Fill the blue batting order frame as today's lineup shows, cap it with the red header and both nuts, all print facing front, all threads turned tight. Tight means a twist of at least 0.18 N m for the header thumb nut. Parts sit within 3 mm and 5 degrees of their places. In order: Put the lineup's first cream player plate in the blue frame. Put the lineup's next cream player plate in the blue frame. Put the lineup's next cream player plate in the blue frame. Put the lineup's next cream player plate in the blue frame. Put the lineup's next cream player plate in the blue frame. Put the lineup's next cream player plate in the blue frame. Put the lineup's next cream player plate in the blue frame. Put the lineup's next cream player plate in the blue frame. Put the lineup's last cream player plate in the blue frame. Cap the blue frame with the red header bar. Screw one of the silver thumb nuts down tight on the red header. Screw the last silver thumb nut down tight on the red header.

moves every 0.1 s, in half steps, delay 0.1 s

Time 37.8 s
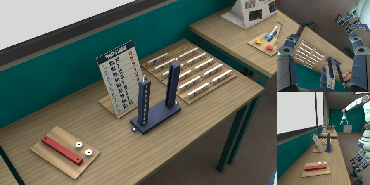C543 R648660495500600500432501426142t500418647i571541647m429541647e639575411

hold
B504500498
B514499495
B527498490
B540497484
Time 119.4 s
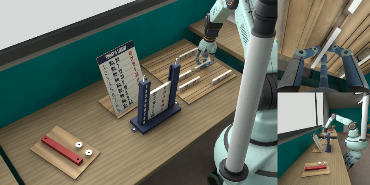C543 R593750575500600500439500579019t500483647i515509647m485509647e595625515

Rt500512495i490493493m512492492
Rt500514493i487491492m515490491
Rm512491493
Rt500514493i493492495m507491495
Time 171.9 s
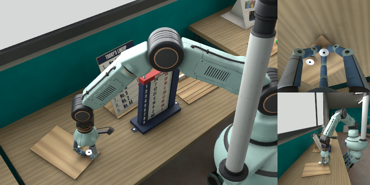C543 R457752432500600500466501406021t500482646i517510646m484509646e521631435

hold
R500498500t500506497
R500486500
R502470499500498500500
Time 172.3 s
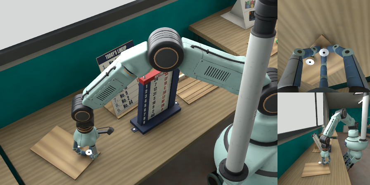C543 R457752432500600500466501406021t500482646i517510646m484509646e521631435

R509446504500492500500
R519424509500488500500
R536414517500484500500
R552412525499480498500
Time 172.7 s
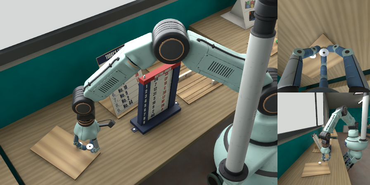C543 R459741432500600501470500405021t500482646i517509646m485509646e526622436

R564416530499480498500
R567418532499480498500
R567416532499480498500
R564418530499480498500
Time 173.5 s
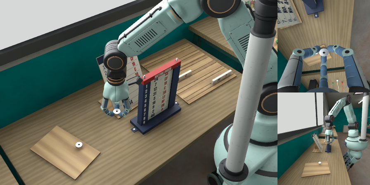C543 R486704445499600500500500400021t500482646i517509646m485509646e556589443

R569424539499480498500
R571430549501480498500
R572442557501480498500
R573452563499480498500t500507497i490494495m509496496
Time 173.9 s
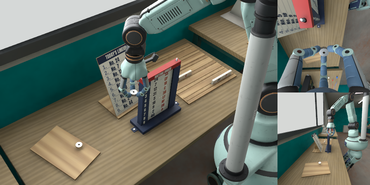C543 R501687454499600500514500401021t500482646i517509646m485509646e575579445

R573462571500480500500
R573472578500480500500
R572480582501480498500
R571486584501480498500
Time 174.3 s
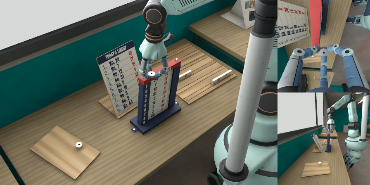C543 R517679469499600499529500404021t500482646i517509646m485509646e590575445

R571488584501480498500
R570486582502482499500
R565488578502484499500
R556492568500486500500
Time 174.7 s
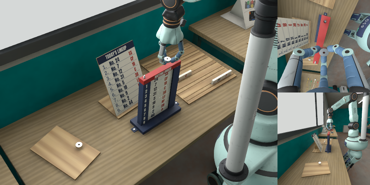C543 R532675487499600499543500409021t500482646i517509646m485509646e597573444

R538502548501490498500
R522510529501496498500
R509510512
hold
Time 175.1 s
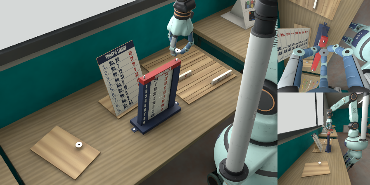C543 R541675498500600499549499413021t500482646i517509646m485509646e597573444

hold
hold
hold
R501502502
R501506504
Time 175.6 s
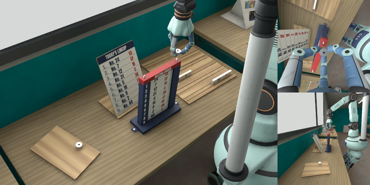C543 R542676498500600500549500413021t500482646i517509646m485509646e597573445

R501510504
R501510504
R501510504
R501512502
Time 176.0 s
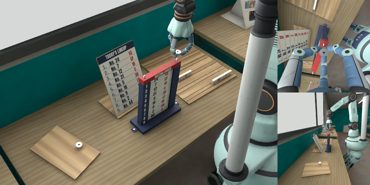C543 R542678499500600500549500413021t500482646i517509646m485509646e596574446

R501512502
R501510502
R501510502
R500512500
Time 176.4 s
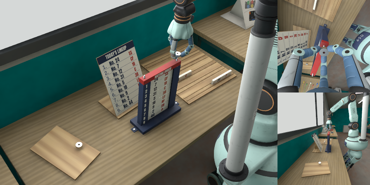C543 R542680500500600500549500413021t500482646i517509646m485509646e595574447

R500512500
R500510500
R500510500
R500512500
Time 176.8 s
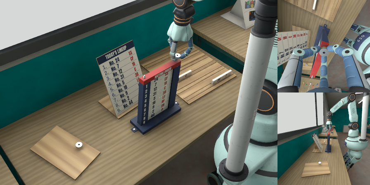C543 R542683500500600500549500413021t500482646i517509646m485509646e594574447

R500510500
R500506500
hold
R500500500
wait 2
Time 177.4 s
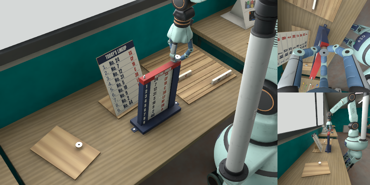C543 R542684499500600500549500413021t500482645i517510646m485509646e594574448

Rt501506497i489495495m508495496
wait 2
R500500500500546500500
R500500500500592500500
R500500500500610500500
R500500500500608500500
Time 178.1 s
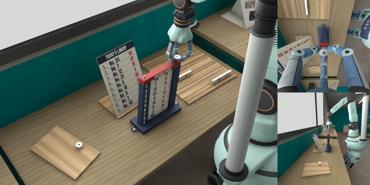C543 R542684499500600500507500400021t500482645i517509646m485509646e594574448

R500500500499610498500
R500500500499610498500
R498500501500610500500
R500500500500612500500
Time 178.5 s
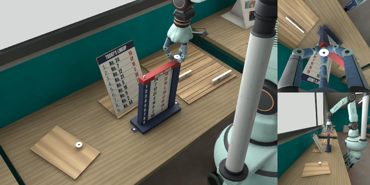C543 R542684500500600500432500427021t500481645i516509646m484509646e594574448

R500500500500610500500
R498500499499608498500
R498500499499610498500
R498500501500610500500
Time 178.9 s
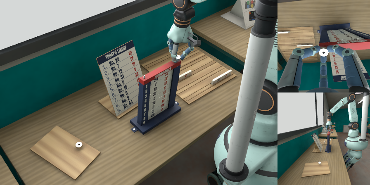C543 R542684500500600500400500500021t500481645i516509645m484508646e594574448

R499500498500610500500
R498500499500610500500
R498500501500610500500
R498500501500610500500
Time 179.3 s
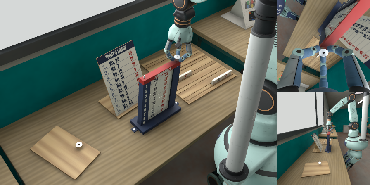C543 R542684500500600500433500574021t500481645i516509645m484508646e594574448

R498500499500610500500
R498500499500610500500
R498500501500610500500
R498500501499612498500
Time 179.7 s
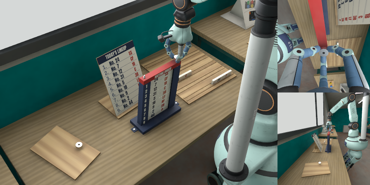C543 R542684499500600500508500600021t500481645i515509645m483508646e594574448

R496500501499610498500
R496500501500608500500
R498500501502610499500
R498500501502610499500t501506498i491493495m510497496
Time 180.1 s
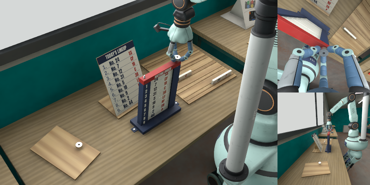C543 R542684499500600500579500562021t500482645i515510645m483509646e594574448

R498500501500610500500
R498500501500610500500t500505498i493495496m508497497
R499500502500612500500t500501499i497498499m502498499
R499500502500600500500t500499500i500501500m498500500
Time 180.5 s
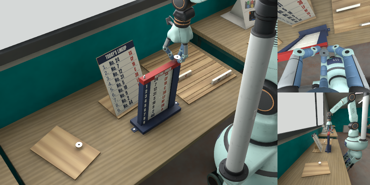C543 R542684499500600500599500484021t500482645i516510645m484510646e594574448

R498500501500564500500t500496500i502502500m497501500
R500500500500524500500t500497500m497500500
Rt500498500
hold
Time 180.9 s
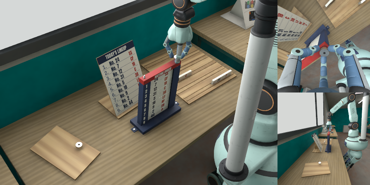C543 R542684500500600500585500447027t500479645i518511646m481510646e594574448

R500500500500492500500t500499500i501500500m499501500
R500500500500454500500t500498501i502500501m499502500
R502502499500412500500
R502502499500392500500t500498501i502501501
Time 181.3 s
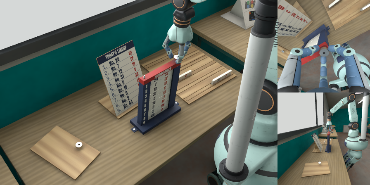C543 R542684499500600500595500469029t500477646i519512646m480511646e594574448

R502502499500390500500
R500500500500390500500m499500500
R500500500501390502500
R500500500501388502500
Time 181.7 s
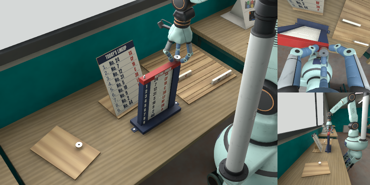C543 R542685499501600500588499548032t500476646i521512647m479512646e594574448

R500500500500388500500
R500500500500390500500
R500500500500392500500
R500500500500392500500
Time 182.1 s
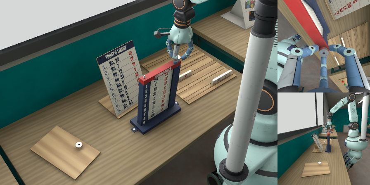C543 R542685499500600501523499597032t500476646i521512647m479512646e594574448

R500500500498390501500
R500500500498390501500
R500500500500388500500
R500500500500390500500
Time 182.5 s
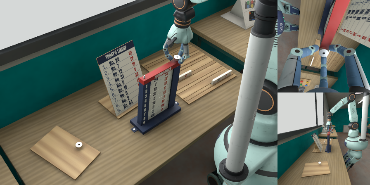C543 R542685499500600500443500582032t500476646i521512647m479512646e594574448

R500500500500390500500
R501500502501390502500
R500500500501388502500
R500500500500388500500
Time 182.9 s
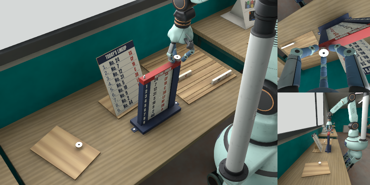C543 R542685500499600500401499514032t500476646i521512647m479512646e594574448

R500500500500390500500
R500500500500388500500
R500500500500388500500
R500500500500390500500
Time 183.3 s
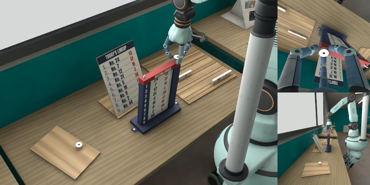C543 R542685499500600500423500436032t500476646i521512647m479512646e594574448

R500500500500390500500
R500500500500388500500
R500500500501388502500t500505500i496497500m504498500
R500500500501390502500
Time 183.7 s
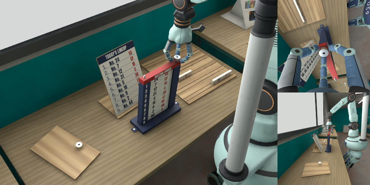C543 R542685499500600500495500400032t500476646i521512647m479512646e594574448

R500500500500396500500t500505500i496497500
R500500500500436500500t500501499i498499499
R500500500500478500500t500504498i495497497m505498498
Rt500506497i491495495m509495496
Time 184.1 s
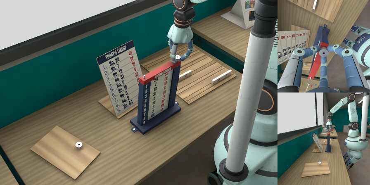C543 R542685499500600500552500415024t500480646i517510647m482510646e594574448

R500500500500500500500
Rt500506497i492495496
R500498500500508500500i492494496m508496496
R500498500500546500500t500506498
R500498500500586500500m509495496
